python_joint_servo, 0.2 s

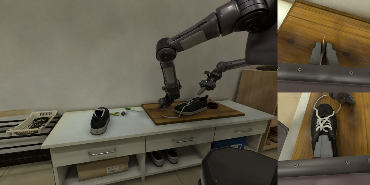R joints 60 30 -82 72 -52 24 -154, 497 5 556, -14 75 -64, 98 19 0, 0. L joints 59 43 -113 78 -2 -42 -63, 589 282 435, 69 16 -70, 23 -97 0, 12. Torso joints 471. Base. Camera -331 704 808, 94 -25 -25, -25 -97 2
right.servo_j([1.049, 0.532, -1.437, 1.253, -0.911, 0.421, -2.689])
right.gripper.move(0.000)
left.servo_j([1.038, 0.758, -1.966, 1.368, -0.036, -0.733, -1.100])
left.gripper.move(0.012)
torso.move(0.471)
base.move(0.000, 0.000, 0.000)

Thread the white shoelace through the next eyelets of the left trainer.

right.servo_j([1.050, 0.531, -1.437, 1.251, -0.912, 0.422, -2.689])
left.servo_j([1.036, 0.754, -1.966, 1.361, -0.035, -0.729, -1.099])
left.gripper.move(0.009)
